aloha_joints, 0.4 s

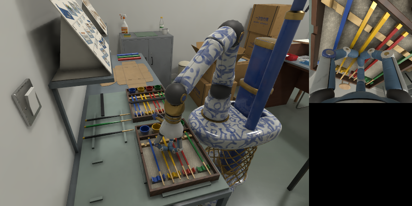R joints -52 20 -22 105 9 52 -154, 433 249 41, 6 3 -100, -100 0 -6, 3, tips 0 -14 132, 6 4 132, -5 4 132. Torso joints 418. Base. Camera 608 693 569, -21 -81 -54, -97 25 0
[-0.902, 0.352, -0.377, 1.838, 0.159, 0.914, -2.682, 0.02, 0.000, -0.014, 0.132, 0.006, 0.004, 0.132, -0.005, 0.004, 0.132, 0.418, 0.000, 0.000, 0.000]

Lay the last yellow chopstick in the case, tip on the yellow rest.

[-0.886, 0.366, -0.366, 1.851, 0.179, 0.888, -2.701, 0.00, 0.000, -0.004, 0.126, -0.007, -0.003, 0.120, 0.008, -0.005, 0.120, 0.418, 0.000, 0.000, 0.000]
